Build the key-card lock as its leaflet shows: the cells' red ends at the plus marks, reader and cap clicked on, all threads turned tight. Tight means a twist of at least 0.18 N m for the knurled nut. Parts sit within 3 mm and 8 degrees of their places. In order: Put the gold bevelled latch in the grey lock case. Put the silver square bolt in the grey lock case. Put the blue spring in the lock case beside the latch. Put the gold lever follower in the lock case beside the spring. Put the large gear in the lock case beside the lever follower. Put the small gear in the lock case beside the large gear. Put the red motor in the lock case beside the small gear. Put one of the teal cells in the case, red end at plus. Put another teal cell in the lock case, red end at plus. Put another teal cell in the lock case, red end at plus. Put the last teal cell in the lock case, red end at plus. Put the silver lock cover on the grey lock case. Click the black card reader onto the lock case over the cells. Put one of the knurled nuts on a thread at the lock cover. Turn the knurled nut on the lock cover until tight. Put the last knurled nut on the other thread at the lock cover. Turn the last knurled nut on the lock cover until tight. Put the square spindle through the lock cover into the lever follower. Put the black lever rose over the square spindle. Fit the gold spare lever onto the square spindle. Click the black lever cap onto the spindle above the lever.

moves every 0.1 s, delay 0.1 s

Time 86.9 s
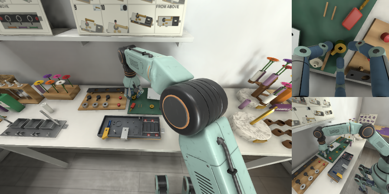C545 R480606359500600500401500516035t500474647i522513647m478513647e524540285 E503545

R500501501500499500500
R500503501
R500505500500499500500
R500506500
R501506500
R501506500
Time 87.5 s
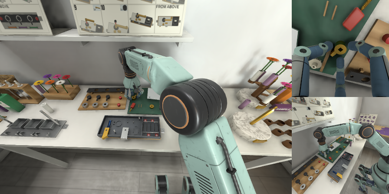C545 R480608360500600500401500514035t500474647i522513647m478513647e524540285 E503545

R500504500
R499503500
hold
hold
hold
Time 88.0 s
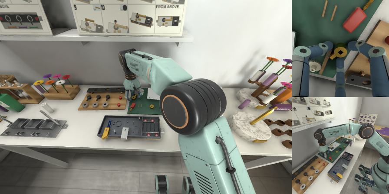C545 R480610360500600500401500514035t500474647i522513647m478513647e524540285 E503545

Rt500506500i495497500m505497500
hold
Rt500506500m505497500
Rt500506500i495497500m505497500
Rt500506500i495497500m505497500
Rt500502499i499499499m501499499
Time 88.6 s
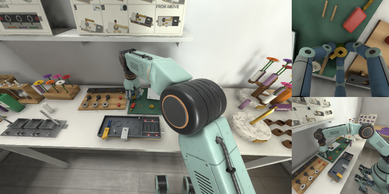C545 R480610360500600500401500514021t500482648i517510648m484509648e524540285 E503545

Rt500506497i493496496m507496496
Rt500511494i487492492m513492492
Rt500514493i483490490m517490490
hold
Ri484490491m516491491
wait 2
R500498500
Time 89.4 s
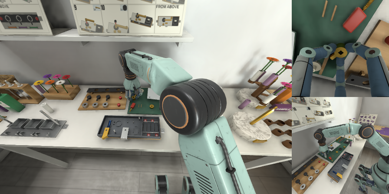C545 R480610360500600500401500514019t500483646i516510646m485509646e524540285 E503545

R500495500
R500492500
R500491499
R496494495501496500500
R492497491502491500500
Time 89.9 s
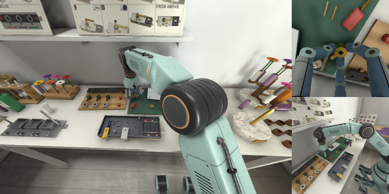C545 R480606359500600500401500512019t500483646i516510646m485509646e524539284 E503545

R489497486502485500500
R487495482501479500500
R486493479501472499500
R487492476500466499500
R489491473500462499500
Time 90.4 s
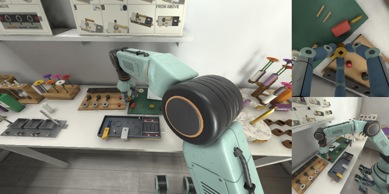C545 R473604349500600503405501468019t500483646i516510646m485509646e524533277 E503545

R490490472499460499500
R491489470499458499500
R492490469499457499500
R494491468498457499500
R495493467498458499500
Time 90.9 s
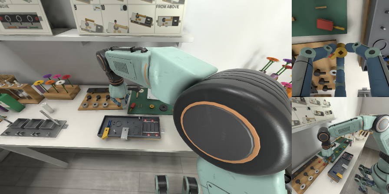C545 R469598332500600502457501410019t500483646i516510646m485509646e527525268 E503545

R495496469498462500500
R496498470499464500500
R497501473499469500500
R498502475499475500500
R498503480499483500500
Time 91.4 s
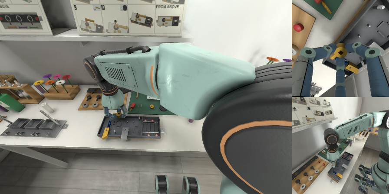C545 R467598316500600500518500402019t500483646i516510646m485509646e531519260 E503545

R499503485499489500500
R500502492
R500500497499498500500
hold
hold
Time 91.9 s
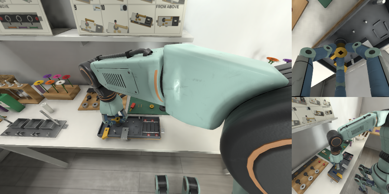C545 R466599312500600499528499404019t500483646i516510646m485509646e532518259 E503545

hold
R500501500500501500500
R499503499500502500500
R499505499500503500500
R499505499
R499504500500501500500
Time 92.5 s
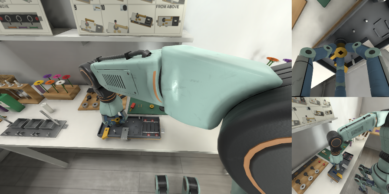C545 R466600312500600499525499403019t500483646i516510646m485509646e532518259 E503545

R499504500500501500500
R500505500
R500504500
R500503500
R500503500
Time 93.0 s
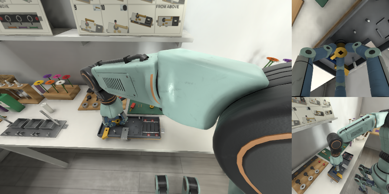C545 R466603312500600499524499403019t500483646i516510646m485509646e531519260 E503545

R500504500
R500504500
R500503500
R500503500m515492492
R500503500
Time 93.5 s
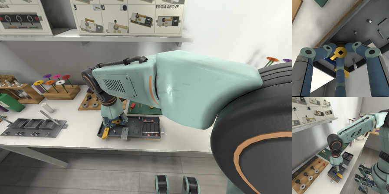C545 R466604312500600499524499403019t500483646i516509646m486508645e531519260 E503545

R500503500
hold
hold
R500502500
R500501500
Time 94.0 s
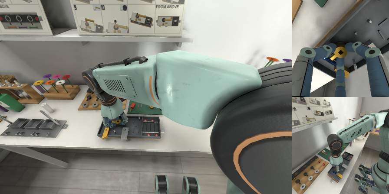C545 R466604312500600499524499403019t500483646i516509646m486508645e531519260 E503545

hold
R500500500
hold
hold
hold
hold
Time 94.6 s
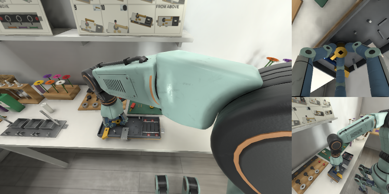C545 R466604312500600499524499403019t500483646i516509646m485509646e531519260 E503545

Rm514492493
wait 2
R500501499502501499500
R500501499505501498500
R500501499505501498500
R500501499
R500501500
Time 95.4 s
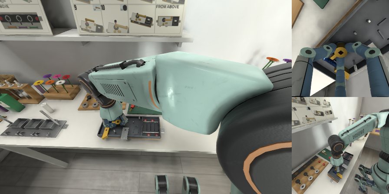C545 R466604312502600504523504403019t500483646i516509646m485509646e531518259 E503545

R500501500
R500502500
hold
hold
R500500500
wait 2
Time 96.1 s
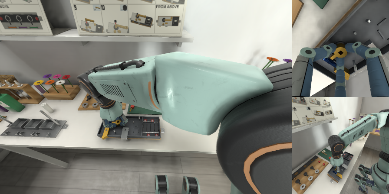C545 R466605312502600504523504403019t500483646i516509646m485509646e531518259 E503545

hold
Rt500508496i490494495m509495496
Rt500501499i498499499m502499499
Rt500498500i501501500m499501500
Rt500497500i503502500m497502500
Rt500496500i503502500m496502500
hold
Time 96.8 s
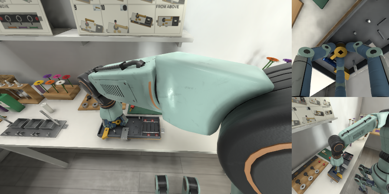C545 R466605312502600504523504403026t500479647i519511646m482510646e531518259 E503545

Ri501500500
Rt500499500m499501500
R500499500t500499500m499501500
R500495500
R500492500
R500490500
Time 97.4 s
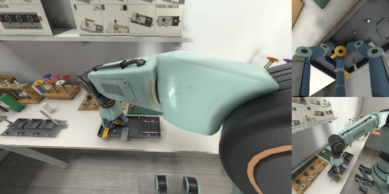C545 R466603312502600504523504403030t500477647i520512646m480512646e532518258 E503545

R500491500
hold
R500499500
hold
hold
R504498507500503500500t500501500m501500500
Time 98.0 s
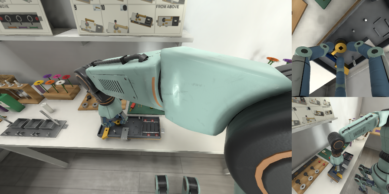C545 R466600312502600504523504403031t500477647i520512646m480512646e532518258 E503545

R509496516500507501500
R513496524501513501500
R515497528501519501500
R517499532501524502500
R520501536502527502500
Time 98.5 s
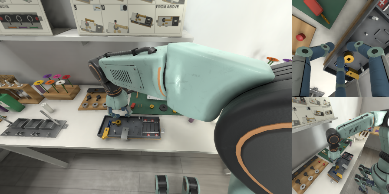C545 R473599325501600504494504400029t500478647i520512646m480512646e533519262 E503545

R521504538503530502500
R520507539503533502500
R520509540503535503500
R519511541503536503500
R518510541504535503500
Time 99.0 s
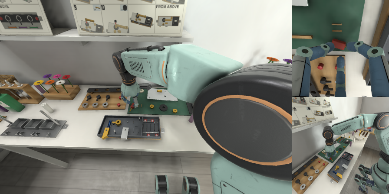C545 R484603346500600508437506423029t500478647i520511646m481512646e532525271 E503545

R515510541504534503500
R512507541503532504500
R510505540502529504500
R507501537501525503500
R505499536500521502500
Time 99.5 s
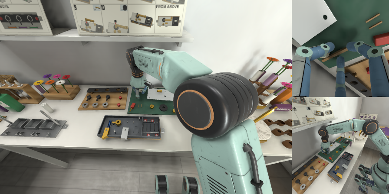C545 R490606368500599511405503470029t500478647i520511646m481512646e529537284 E503545

R505499530499515501500
R505499523499509501500
R504499513500504500500
R501500504500501500500
hold
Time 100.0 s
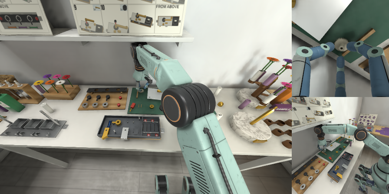C545 R492605378500600510401502486029t500478647i520511646m481512646e526549293 E503545

R500500500
hold
R499502500
R499503499499500500500
R499505500497500500500
R500507501496500500500
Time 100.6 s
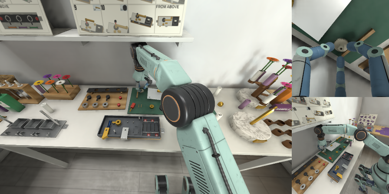C545 R492606378500600509401501486029t500478647i520511646m481512646e526550294 E503545

R500508501496500500500
R500506501496500500500
R500505500496500500500
R500504500496500500500
hold
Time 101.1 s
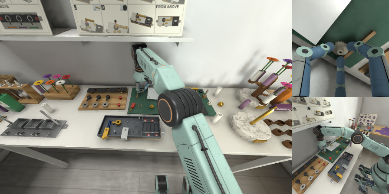C545 R492609378500600501401500486029t500478647i520511646m481512646e524559299 E503545

hold
hold
Rt500505500i496498500m503498501
hold
Rt500505500i496498500m504498500
Rt500505500i496498500m504497500
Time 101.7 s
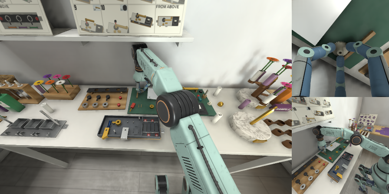C545 R492609378500600500401500486022t500482647i517510646m484509647e524560299 E503545

Rt500505500i496498500m504497500
Rt500501500i496498500m504498500
Rt500499500i496498500m504498500
Ri496497500m500500499
Rt500501500i499499500m501500500
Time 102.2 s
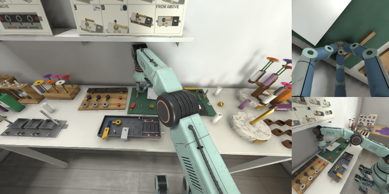C545 R492609378500600500401500486013t500485647i512507647m488507647e524560299 E503545

Rt500507497i494496496m507496496
Rt500511495i489494493m514493493
Rt500513493i485492490m517491490
Rm515491491
Rt500511494
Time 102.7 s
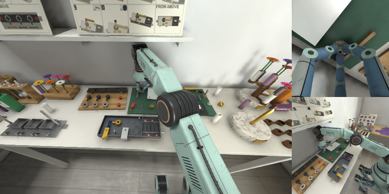C545 R492610378500600500401500486008t500488646i511506645m490506646e524560299 E503545

Rt500511495
hold
hold
R500498500
R500495500
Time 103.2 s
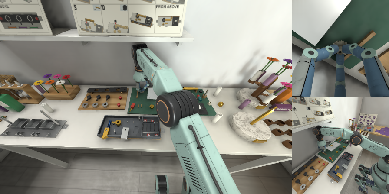C545 R492609378500600500401500486008t500488646i510506645m490506646e524560299 E503545

R500493500
R500492499500500499500
R500495494500499496500
R499498487501498492500
R499499478503496491500
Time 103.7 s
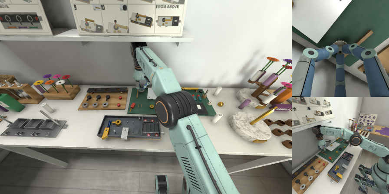C545 R492606377504600500401504485008t500488646i510506645m490506646e523557297 E503545

R500499469504495492500
R500498463504494494500t500511494m515493491
R498497461503492496500
R497495461501491499500
R496493462499491501500
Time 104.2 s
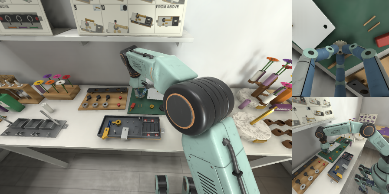C545 R492606359515599508405517474008t500488646i510506645m490506646e528532279 E503545

R494491463498491502500
R492490465497490503500
R490489466496490503500
R489489467495490503500
R488490467495490504500
